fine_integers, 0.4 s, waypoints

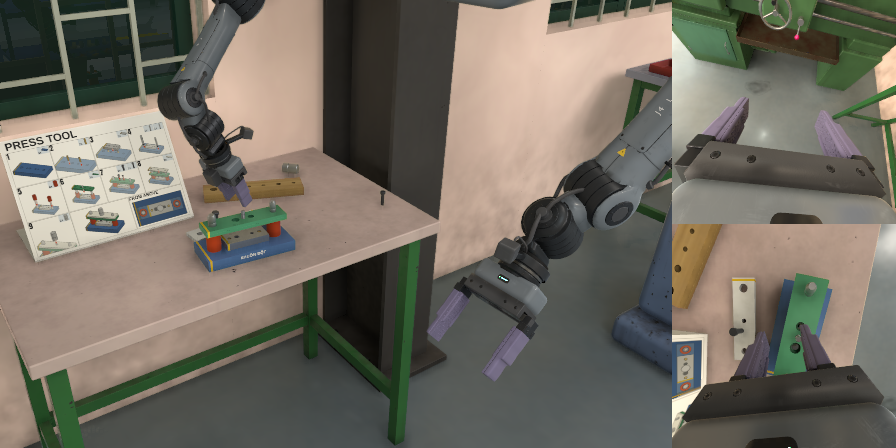R 295 -400 139, -40 -2 -92, -8 100 1, 45. L 528 377 260, 73 -13 -67, -18 -98 0, 94. Base. Camera 1185 748 854, -64 -60 -48, -69 73 1
29486,-40025,13946,1149,-27321,109,4539,52771,37737,25963,27980,-2478,12431,9400,0,0,0

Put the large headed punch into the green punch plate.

29185,-42678,13722,7992,-25292,2007,4264,52757,37755,25984,27983,-2481,12426,9400,0,3,2
